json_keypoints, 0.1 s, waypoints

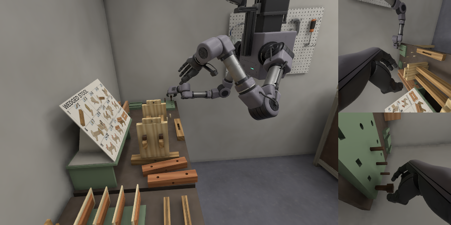R 561 -476 883, 8 -77 -63, 98 -6 21, 23, tips 15 20 125, 23 72 125, 5 43 74, -11 40 66, -27 38 59. L 525 277 1204, 67 -25 -70, 35 94 0, 46, tips 15 -16 124, 23 -77 125, 5 -77 125, -14 -78 122, -35 -78 109. Base. Camera 619 1123 1416, -2 -91 -40, -100 4 -5
{"right": {"points": [550.6, -383.2, 958.3, 539.8, -474.4, 878.2, 581.6, -477.1, 887.0], "thumb": [14.6, 20.1, 124.8], "index": [22.8, 72.4, 125.4], "middle": [5.0, 43.4, 74.0], "ring": [-11.3, 39.9, 66.2], "little": [-27.1, 37.8, 59.1]}, "left": {"points": [444.5, 307.2, 1288.4, 536.3, 308.4, 1204.3, 512.9, 246.3, 1204.1], "thumb": [14.8, -16.0, 124.3], "index": [23.2, -77.2, 125.5], "middle": [5.0, -77.4, 125.2], "ring": [-13.5, -77.8, 121.6], "little": [-34.5, -77.8, 109.2]}, "base": [0.0, 0.0, 0.000]}

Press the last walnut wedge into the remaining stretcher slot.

{"right": {"points": [550.8, -389.9, 952.5, 540.3, -481.3, 872.7, 581.5, -483.9, 881.4], "thumb": [14.7, 19.9, 124.8], "index": [22.4, 72.9, 126.0], "middle": [5.0, 43.5, 73.6], "little": [-27.3, 37.7, 59.1]}, "left": {"points": [445.3, 307.8, 1288.7, 536.2, 308.2, 1203.7, 512.9, 246.3, 1204.2], "thumb": [14.9, -15.9, 124.3], "index": [23.3, -77.0, 125.5], "middle": [5.0, -77.7, 124.9], "ring": [-13.3, -77.8, 121.7], "little": [-34.2, -77.3, 109.6]}, "base": [0.2, -0.1, 0.000]}
